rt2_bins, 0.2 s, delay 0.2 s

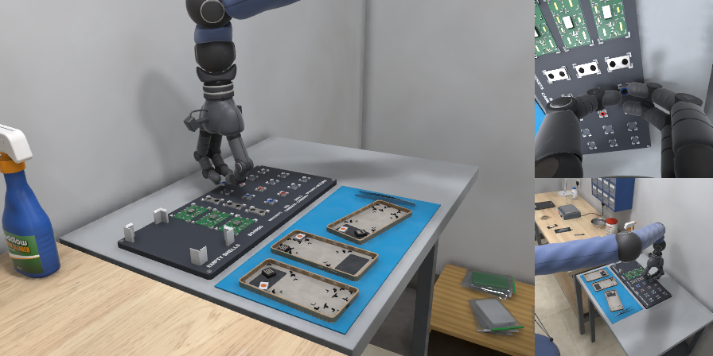R 952 -108 35, -1 -1 -100, 100 -8 -1, 5, tips 0 -15 159, 15 15 161, -15 10 159. Base. Camera 231 508 407, 65 -67 -36, -73 -69 -4

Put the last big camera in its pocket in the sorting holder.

0 128 128 128 128 128 128 255 128 128 128 128 128 128 128 128 128 128 128 128
